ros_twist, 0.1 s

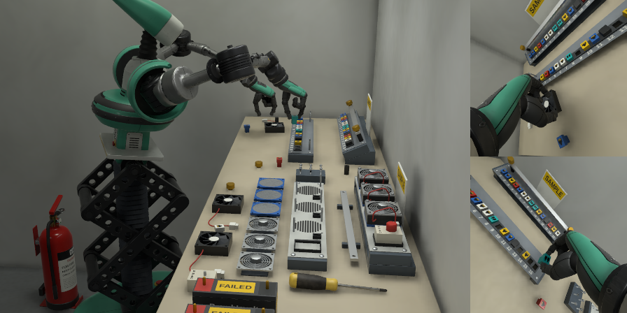R 537 -157 1013, 0 1 -100, 99 -13 0, 8, tips 16 31 124, 16 64 125, 7 45 62, -10 43 56, -22 42 51. L 539 137 955, 7 18 -98, -97 23 -3, 20, tips 15 -22 124, 15 -71 125, 7 -44 73, -10 -41 64, -22 -40 57. Base. Camera -261 -1990 1509, 29 91 -31, 95 -30 -1

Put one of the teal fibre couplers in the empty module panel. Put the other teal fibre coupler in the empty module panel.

right_twist: {linear: {x: 0.130, y: 0.219, z: -0.026}, angular: {x: 0.02, y: 0.03, z: -0.51}}
right_gripper: {position: 0.000}
right_thumb: {thumb_x: 0.000, thumb_y: 0.000, thumb_z: 0.000}
right_index: {index_x: 0.000, index_y: 0.000, index_z: 0.000}
right_middle: {middle_x: 0.000, middle_y: 0.000, middle_z: 0.000}
right_ring: {ring_x: 0.000, ring_y: 0.000, ring_z: 0.000}
right_little: {little_x: 0.000, little_y: 0.000, little_z: 0.000}
left_twist: {linear: {x: -0.119, y: 0.155, z: -0.024}, angular: {x: -0.42, y: 0.11, z: 0.18}}
left_gripper: {position: 0.020}
left_thumb: {thumb_x: 0.000, thumb_y: 0.000, thumb_z: 0.000}
left_index: {index_x: 0.000, index_y: 0.000, index_z: 0.000}
left_middle: {middle_x: 0.000, middle_y: 0.000, middle_z: 0.000}
left_ring: {ring_x: 0.000, ring_y: 0.000, ring_z: 0.011}
left_little: {little_x: -0.003, little_y: 0.001, little_z: 0.015}
cmd_vel: {linear: {x: 0.000, y: 0.000}, angular: {z: 0.00}}
